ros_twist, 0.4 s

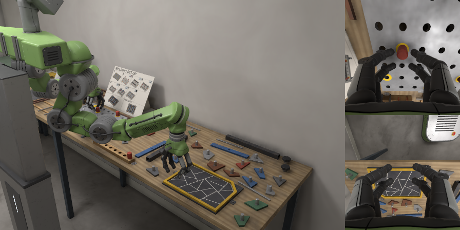R 276 -523 157, 0 0 -100, 0 100 0, 44, tips 18 -30 146, 18 30 147, -18 30 147, -18 -30 147. L 586 454 63, 0 0 -100, -100 2 0, 34, tips 19 25 146, 18 -25 146, -18 -23 146, -18 23 146. Base. Camera -521 -1189 873, 69 60 -41, 65 -76 0

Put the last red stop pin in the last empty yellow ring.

right_twist: {linear: {x: 0.000, y: 0.001, z: 0.000}, angular: {x: 0.00, y: 0.00, z: 0.00}}
right_gripper: {position: 0.044}
right_thumb: {thumb_x: 0.000, thumb_y: 0.000, thumb_z: 0.000}
right_index: {index_x: 0.000, index_y: 0.000, index_z: 0.000}
right_middle: {middle_x: 0.000, middle_y: 0.000, middle_z: 0.000}
right_ring: {ring_x: 0.000, ring_y: 0.000, ring_z: 0.000}
left_twist: {linear: {x: -0.041, y: -0.099, z: 0.103}, angular: {x: 0.00, y: 0.00, z: 0.00}}
left_gripper: {position: 0.034}
left_thumb: {thumb_x: 0.000, thumb_y: 0.000, thumb_z: 0.003}
left_index: {index_x: 0.000, index_y: 0.000, index_z: 0.003}
left_middle: {middle_x: 0.000, middle_y: -0.003, middle_z: 0.000}
left_ring: {ring_x: 0.000, ring_y: 0.003, ring_z: 0.000}
cmd_vel: {linear: {x: 0.000, y: 0.000}, angular: {z: 0.000}}
